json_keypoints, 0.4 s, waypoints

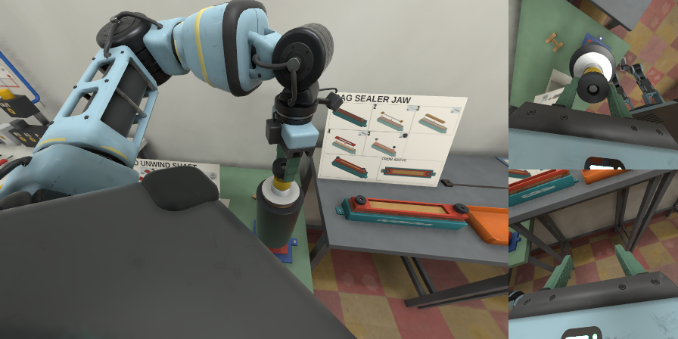R 432 -447 240, 69 44 -57, 55 -83 2, 78. L 386 207 398, 0 -1 -100, -56 -83 1, 51. Base. Head 46 45. Camera 148 58 661, 49 51 -71, 72 -69 0
{"right": {"points": [348.6, -500.4, 308.2, 404.5, -406.3, 238.8, 458.6, -487.8, 240.8]}, "left": {"points": [386.4, 207.9, 517.6, 366.6, 177.5, 397.9, 406.1, 236.5, 397.4]}, "base": [0.0, 0.0, 0.000], "head": [0.804, 0.784]}

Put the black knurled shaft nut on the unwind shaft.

{"right": {"points": [348.7, -500.3, 308.1, 404.6, -406.2, 238.7, 458.7, -487.7, 240.8]}, "left": {"points": [385.7, 207.4, 516.6, 365.0, 186.8, 396.5, 407.5, 227.4, 396.6]}, "base": [-0.1, 0.0, 0.000]}
